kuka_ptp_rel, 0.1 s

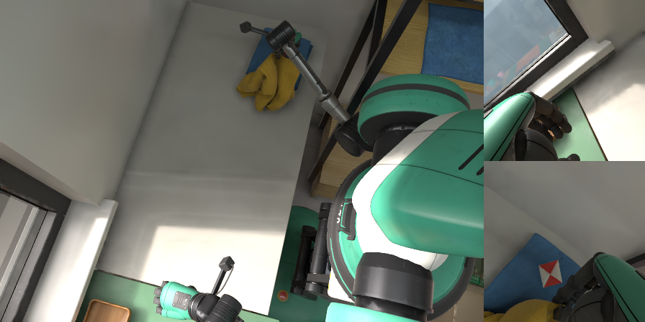R joints 2 9 35 109 -22 -99 54, 309 -540 143, 0 8 -100, -9 -99 -8, 0, tips 13 37 124, 21 49 125, 4 50 127, -12 47 122, -27 49 109. L joints -12 29 -9 130 9 -69 26, 405 215 161, 13 0 -99, -99 1 -13, 28, tips 15 -25 124, 21 -68 126, 4 -68 125, -12 -69 122, -27 -70 110. Torso joints 448. Base. Camera 247 195 1199, 8 -32 -94, -97 -24 0

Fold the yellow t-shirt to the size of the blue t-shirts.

R: PTP_REL {A1 0.20, A2 0.62, A3 0.84, A4 -1.28, A5 1.47, A6 0.35, A7 -0.33}
L: PTP_REL {A1 -0.05, A2 0.00, A3 0.01, A4 -0.12, A5 0.00, A6 0.15, A7 -0.01}
L: GRIP(27.9)
